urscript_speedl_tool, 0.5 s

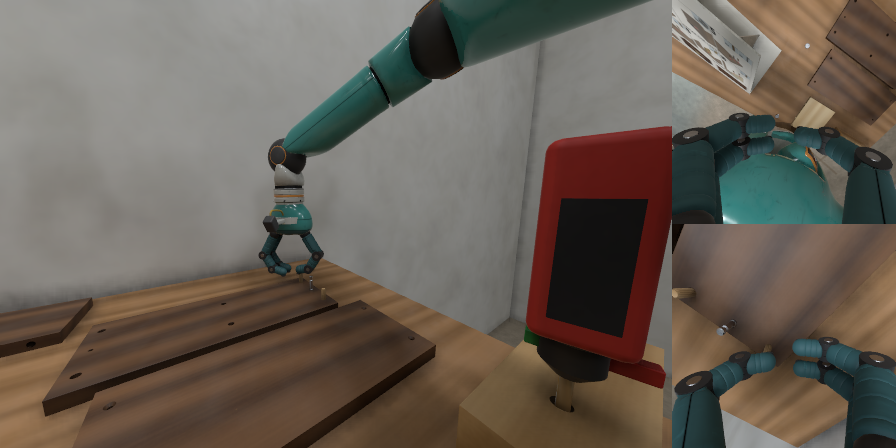R -90 167 446, 2 100 0, -98 1 22, 15, tips 0 -16 127, 12 16 130, -12 16 130. L -189 -151 -7, -1 100 1, 46 0 89, 17, tips 0 18 130, 12 -16 130, -12 -16 130. Base. Camera 198, 0 14 99, 100 0 0

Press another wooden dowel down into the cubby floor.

speedl(in_tool([-0.001, 0.000, -0.030, 0.00, 0.00, -0.01]), a=5) # right
rq_move(214) # right
set_thumb([0.000, -0.003, 0.005]) # right
set_index([0.000, 0.000, 0.000]) # right
set_middle([0.000, 0.000, 0.000]) # right
speedl(in_tool([0.000, 0.000, 0.000, 0.00, 0.00, 0.00]), a=5) # left
rq_move(220) # left
set_thumb([0.000, 0.000, 0.000]) # left
set_index([0.000, 0.000, 0.000]) # left
set_middle([0.000, 0.000, 0.000]) # left
set_base([0.000, 0.000, 0.000])
